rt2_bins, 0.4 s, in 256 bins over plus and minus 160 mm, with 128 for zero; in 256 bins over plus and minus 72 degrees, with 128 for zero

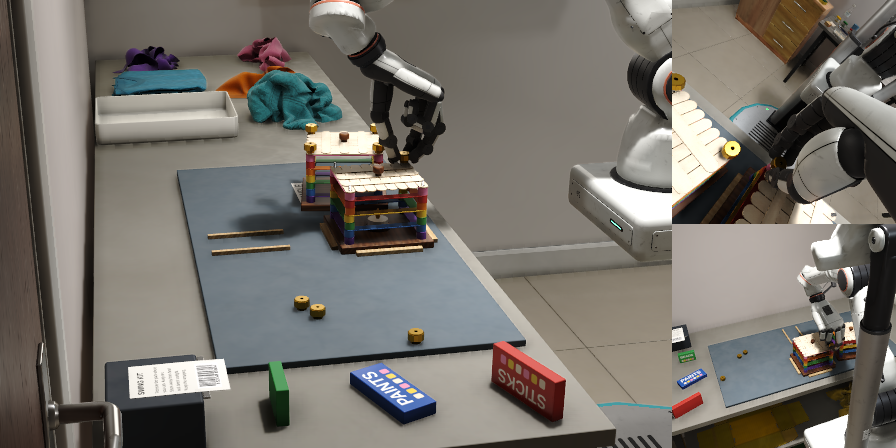R 500 -88 139, 1 -2 -100, -99 -17 0, 11, tips 21 50 177, 34 81 179, 9 82 177, -15 61 79, -31 59 72. Base. Camera 981 1705 711, -18 -92 -36, -98 20 0

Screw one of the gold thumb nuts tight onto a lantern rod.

0 128 127 128 128 128 46 255 128 128 128 128 128 128 128 128 128 128 128 128 128 128 128 128 128 128
